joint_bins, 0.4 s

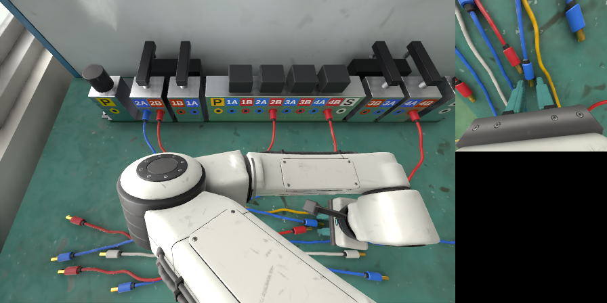R joints -58 70 124 137 -52 -84 10, 517 -54 20, 0 0 -100, 99 -14 0, 24. Torso joints 588. Base. Head 0 67. Camera 500 195 543, 39 0 -92, 0 -100 0

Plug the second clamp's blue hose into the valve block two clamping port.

128 127 130 126 130 130 129 20 128 128 128 128 128 128
